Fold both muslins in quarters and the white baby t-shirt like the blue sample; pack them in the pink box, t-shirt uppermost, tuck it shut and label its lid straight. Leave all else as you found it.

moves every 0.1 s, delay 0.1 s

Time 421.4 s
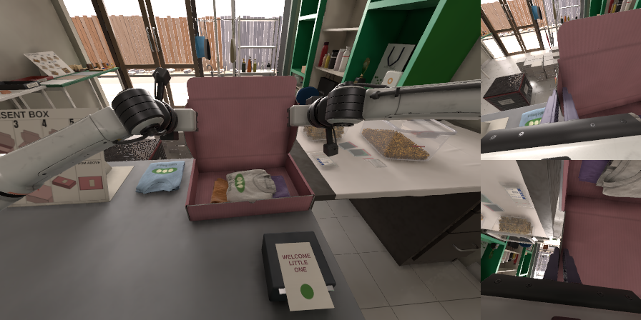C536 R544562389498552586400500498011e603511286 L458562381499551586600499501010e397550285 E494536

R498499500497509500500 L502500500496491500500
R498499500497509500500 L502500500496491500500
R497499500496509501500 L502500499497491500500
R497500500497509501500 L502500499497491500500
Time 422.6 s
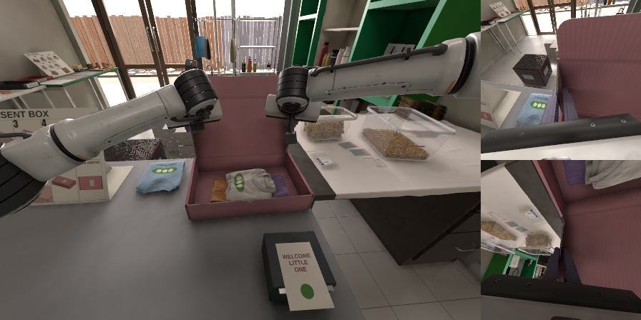C536 R542562389528560575406500535011e583506295 L459562381470560574592500538010e417539294 E494536

L501499500500499500500
hold
R499499500500500500500
hold
hold
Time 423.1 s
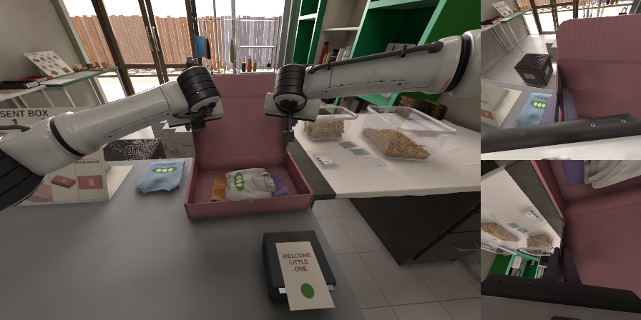C536 R542562389529560574407500536010e582506296 L459562381469560574592500539010e417537294 E494536

hold
R500500499500501500500 L501500500500499500500
R499500499500503500500 L502500499500497500500e505493501
R498500500500505500500 L502500499500495500500e509490502
R498500500500507500500 L503500499500494500500e513492503
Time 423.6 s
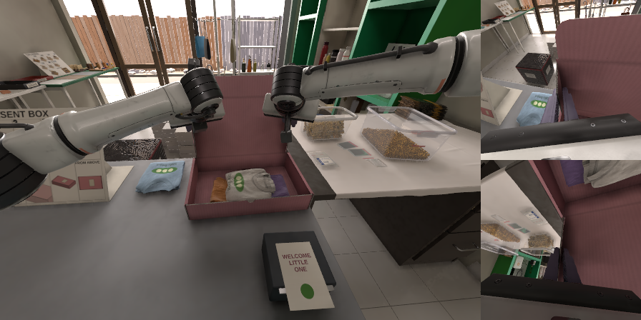C536 R541563389532560573408500540011e580506297 L460563381466560572590500543010e419536295 E494536

R498501499500507500500 L503501499500493500500
R498500499500507500500 L502500499500493500500e514492502
R499500499500505500500 L502500500500495500500
R498500499500504500500 L502499500500496500500e510491501
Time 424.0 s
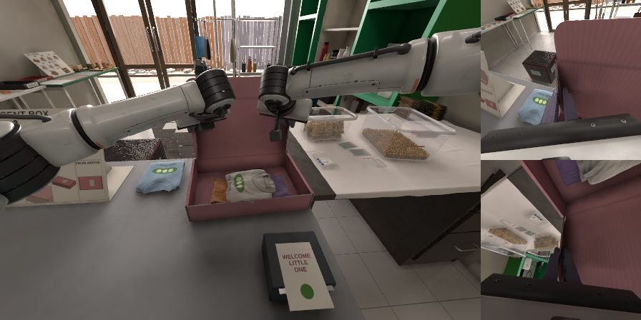C536 R541563389538560570412500548010e574506298 L461563381459560569586500551010e425533296 E494536

hold
hold
hold
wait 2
R501500500500499500515 L500500500500501500516
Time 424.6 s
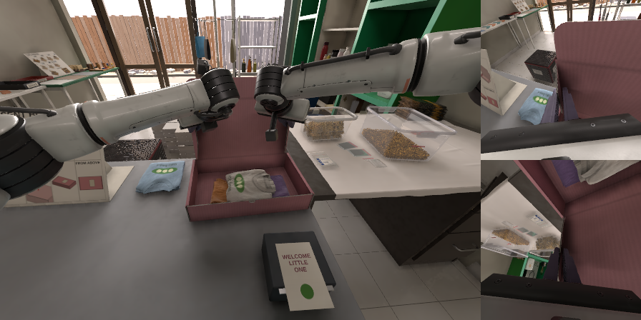C536 R541563389540560569413500550010e573506299 L461563381458560568585500553010e426531296 E494536

R502500500500497500500 L499500499499503500500
R503501499500495500500 L498500499499505500500
R504501498500494500500 L497500498500506500500
R504501498500492500500 L496500498500508500500
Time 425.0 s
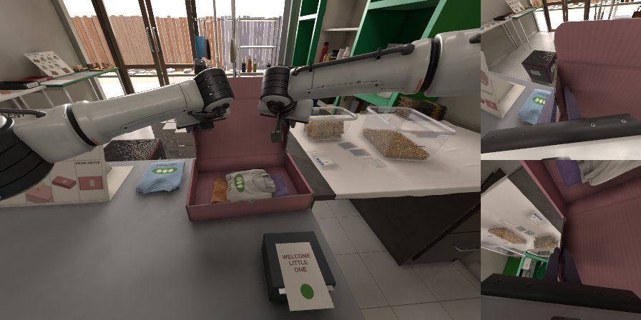C536 R542563388535560572410500544026e578506297 L460563381463560570588500547026e421532295 E494536

R504500499500491500518 L496500498500509500517
R504500499500491500500 L497500499500509499500
R504500499500491500500 L497500499500509499500
R503500499500491500500 L496500499500508500500
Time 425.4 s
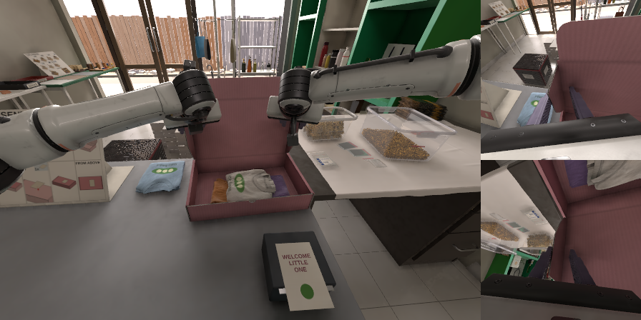C536 R544563388525560576405500531044e587506294 L458563380473560575594500534043e412533292 E494536

R503500499500491500500 L496500499500508500500
R503500500500492500500 L497501500499508500500
R502500500500493500500 L498501500500508500500
R501500500500495500500 L498500500500506500500
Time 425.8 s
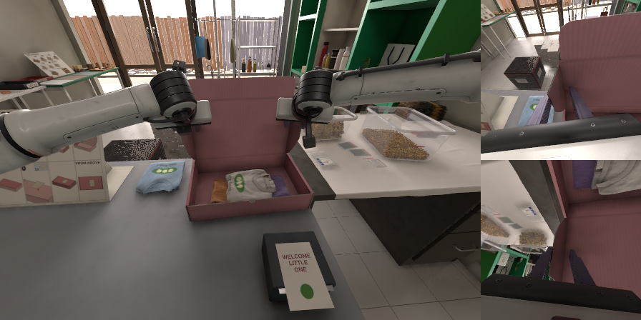C536 R545563387515560579402500519044e594507291 L457563380483560578598500522043e405534289 E494536

R501500500500497500500 L498500500500503500500
hold
hold
hold
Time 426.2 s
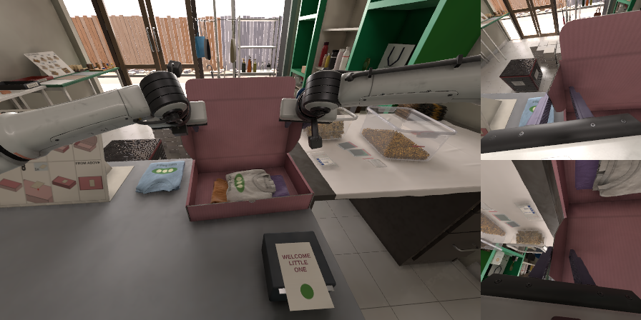C536 R545563387513560579401500516044e595508290 L457563380485560578598500519043e403534289 E494536

R500499498499500501504
R500497495
R500494491500500500500
R499492488e504492493 L501501500
R499490484e505491491 L501502500
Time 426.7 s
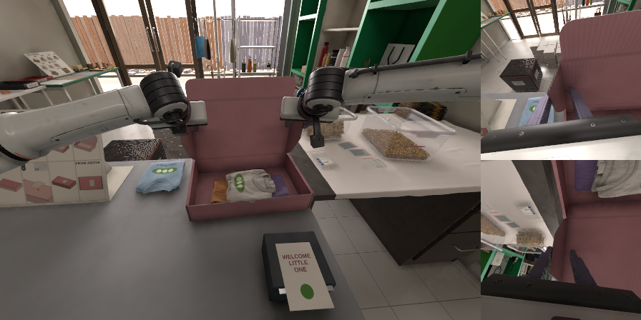C536 R545561384513560579401500516048e597506288 L457563380485560578598500519043e403534289 E494536

R499487481e506491490 L500503499
R498486484500501501500
R496484488499502503500 L500502500
R493484493498506507500 L500502501
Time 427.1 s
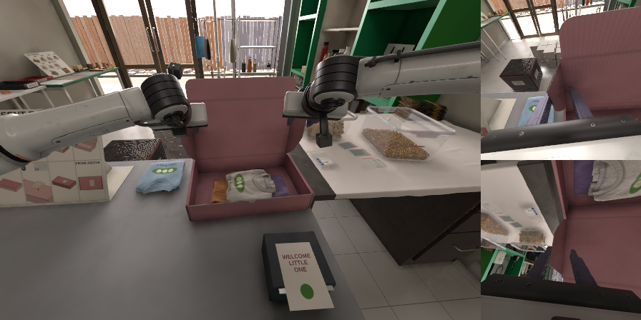C536 R544556377513560579401499517048e598503285 L457564380485560578598500519043e403534289 E494536

R492484498497509510500 L500502500
R490484500497510512500 L500502500
R488484499497510513500
R488485499497511513500 L500501500
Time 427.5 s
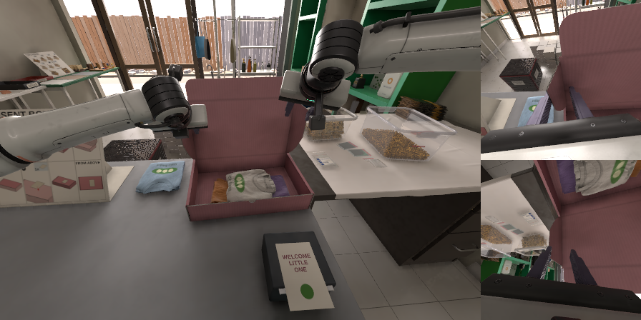C536 R540548376513565575406484530048e594500286 L457565380485560578598500519043e403535289 E494536

R487486499498511512500
R486487499498510512500 L500501500
R486487499497510512500 L500501501
R486487499497510512500e486493502 L500501501
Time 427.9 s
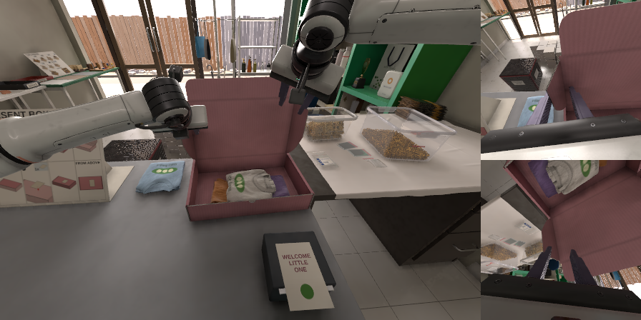C536 R534542376511571570417468545048e589498288 L457565380485560578598500519043e403535289 E494536

R485488499498510513500 L500502500
R485488499498510513500
R485488500497510512500 L500501500
R485488501497510512500 L500502500
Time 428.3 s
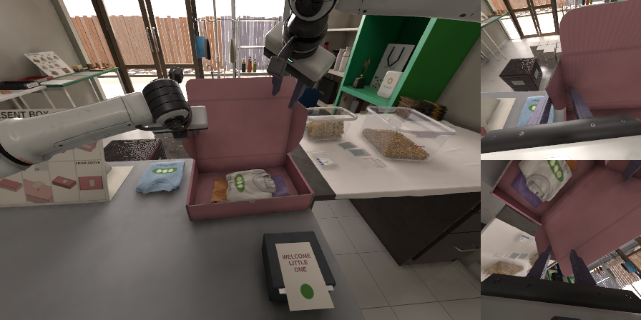C536 R527537375508575565432456559048e583496289 L457566380485560578598500519043e403535289 E494536

R484489502497510512500
R484489505498511513500
R483490507498511513500 L501501500
R482491509497510512500 L501502500
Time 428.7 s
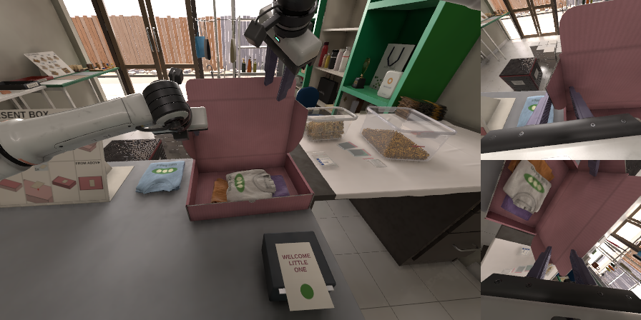C536 R520531377503579561453447571048e575496291 L457566380485560578598500519043e403536289 E494536

R482490510497510512500 L500502500
R483491510498509512500 L500502500
R485493510499508510500 L500502500
R486493510499507509500
